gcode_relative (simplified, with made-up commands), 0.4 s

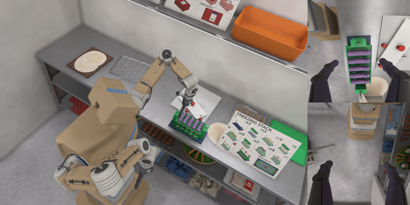R 283 -34 242, 0 0 -100, 0 100 0, 126, tips 0 -74 146, 0 74 147. L 248 515 176, 0 0 -100, 0 100 0, 104, tips 0 60 146, 0 -60 147. Base. Camera 473 -448 1414, -27 57 -78, 84 53 9

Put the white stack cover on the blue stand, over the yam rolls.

T1 G91 G1 X0.4 Y-0.5 Z-0.1
T2 G91 G1 X0.4 Y-0.8 Z0.3 A0.0 B0.0 C0.0 S104.6
M100 (base) -27.4 25.8 -5.2
